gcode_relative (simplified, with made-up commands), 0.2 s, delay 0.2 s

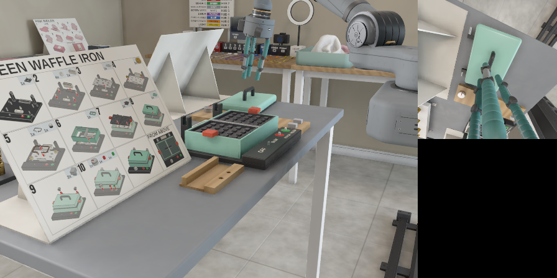R 635 -362 118, 15 1 -99, -42 -91 -8, 40. Base. Camera 43 1014 355, 46 -83 -31, -88 -48 0

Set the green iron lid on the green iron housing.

G91 G1 X2.9 Y0.5 Z-18.3 A0.0 B0.0 C-0.3 S39.7
